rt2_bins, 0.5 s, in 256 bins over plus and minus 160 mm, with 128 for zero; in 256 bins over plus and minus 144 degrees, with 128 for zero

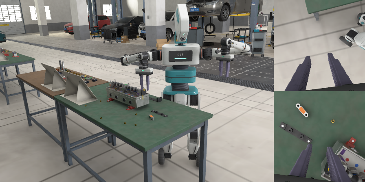R 489 -267 201, -1 0 -100, -28 -96 0, 37. L 345 338 271, 1 0 -100, -70 -71 -1, 44. Base. Camera 2275 23 763, -93 -19 -30, -18 98 -5

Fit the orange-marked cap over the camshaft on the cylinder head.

0 198 162 85 128 128 155 168 128 128 128 128 128 128 168 128 128 128
